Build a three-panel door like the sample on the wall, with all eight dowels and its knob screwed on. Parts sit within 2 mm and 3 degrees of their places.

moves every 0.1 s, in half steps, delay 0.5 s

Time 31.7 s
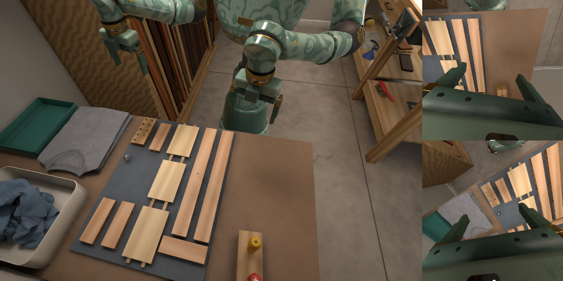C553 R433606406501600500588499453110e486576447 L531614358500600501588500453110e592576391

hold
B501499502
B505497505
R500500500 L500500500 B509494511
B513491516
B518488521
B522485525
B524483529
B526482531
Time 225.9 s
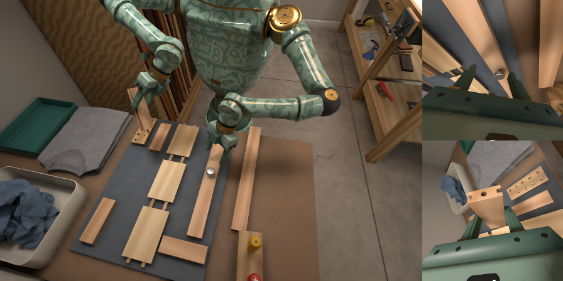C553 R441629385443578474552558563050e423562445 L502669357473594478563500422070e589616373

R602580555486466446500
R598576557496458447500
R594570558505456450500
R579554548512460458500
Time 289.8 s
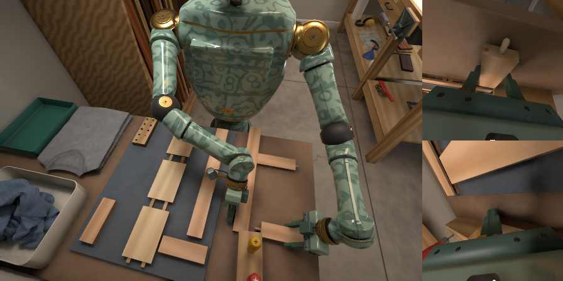C553 R514686301485579440519562576000e464616368 L558686290446583512477499403050e600637355

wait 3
R502498500 L498498500
R504498499 L494498501
R504500501 L490498502
R504500501 L488498503
R504498499 L488498503
R504498499 L490498502
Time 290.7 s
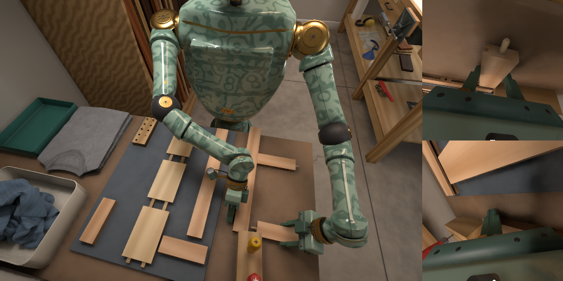C553 R514686301485579440519562576000e464616368 L556687291445583512477499403050e600637355

R504500499 L490498502
R504500501 L488498503
R506498501 L486498503
R508498500 L484498504
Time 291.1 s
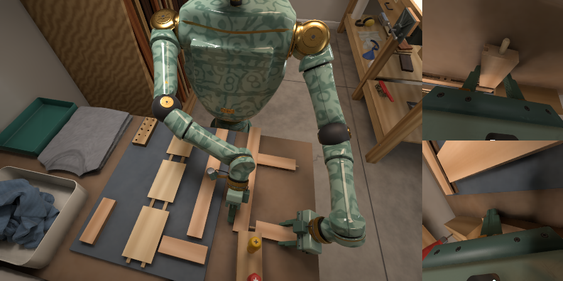C553 R515686301485579440519562576000e465616369 L555687291446583512477499403050e599637355

R510498500 L482500504
R512498499 L481500504
R514498499 L477498505
R500498502 L500498500500500502500
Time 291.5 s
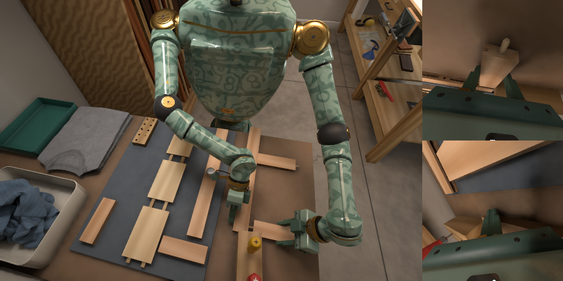C553 R516686301484579440519562576000e466616369 L553687291446583512477499403050e599638355

R498498502500498498500
hold
R502500500500500500500
R500500500
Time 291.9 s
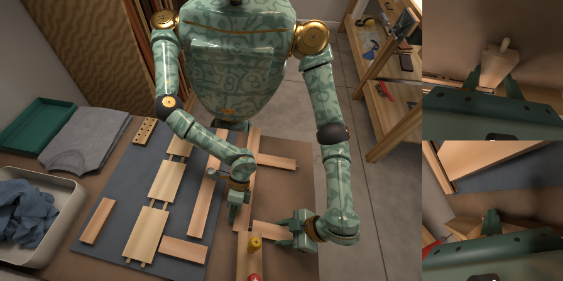C553 R516686301484579440519562576000e467617369 L552687292447584512478499403050e598638355

hold
L500498500499500502522
R500498502
hold
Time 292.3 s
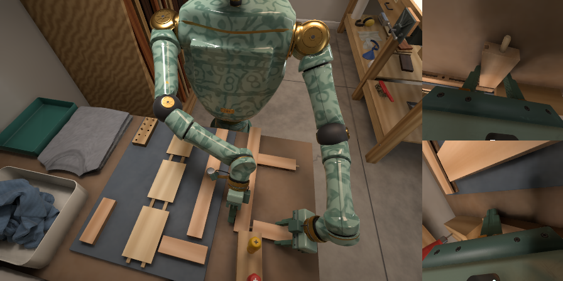C553 R516686301485579440519562576000e466617369 L552687292446583512478500403050e598638355

hold
L510490498
L529474493
L547460491499500496500
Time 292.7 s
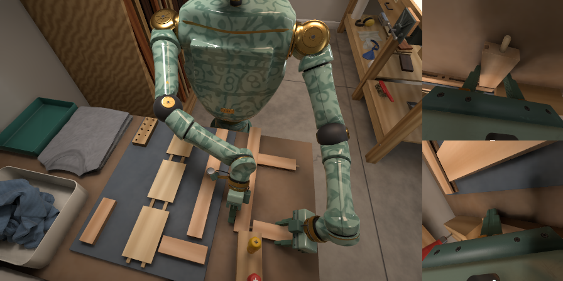C553 R516686301485579440519562576000e466617369 L552687291446583512478499403072e599638355

L556456493500502490500
L557446499497502480500
L559430507492502467500
L558434509491500459460
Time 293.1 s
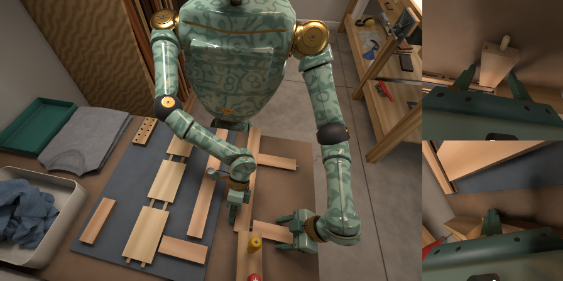C553 R516686301485579440519562576000e466617369 L554685291446583512478499403072e600637355

L551464500492500455460
L542514488492500457460
L533564474491500459460
L521590475492500465468
